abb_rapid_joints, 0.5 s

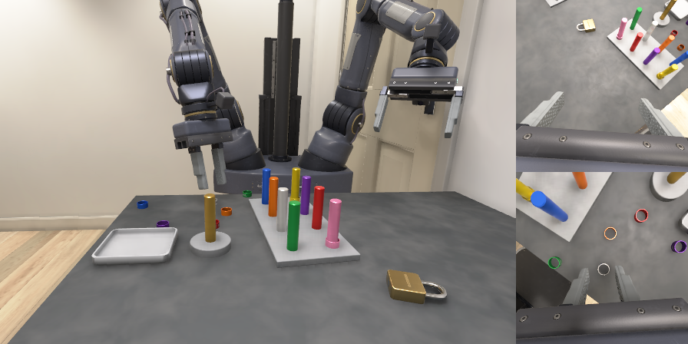R joints -4 26 -1 100 -13 46 142, 499 -184 48, 17 18 -97, 74 -67 1, 37. L joints -48 17 -57 101 27 43 120, 519 194 166, 47 -33 -82, -58 -82 0, 110. Torso joints 351. Camera 1083 -102 226, -97 2 -26, 1 100 2
T_ROB_R: MoveAbsJ [-4.1,25.6,-1.3,99.9,-13.2,45.9,141.7], vmax, fine, tool0;
T_ROB_R: g_MoveTo 37.4;
T_ROB_L: MoveAbsJ [-48.0,16.9,-56.8,101.1,26.5,43.5,120.2], vmax, fine, tool0;
T_ROB_L: g_MoveTo 109.8;
Set_torso [351.1];

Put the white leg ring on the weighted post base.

T_ROB_R: MoveAbsJ [-1.6,28.5,0.0,100.9,-14.5,42.3,141.9], vmax, fine, tool0;
T_ROB_R: g_MoveTo 14.3;
T_ROB_L: MoveAbsJ [-48.0,16.8,-56.8,101.0,26.5,43.5,120.3], vmax, fine, tool0;
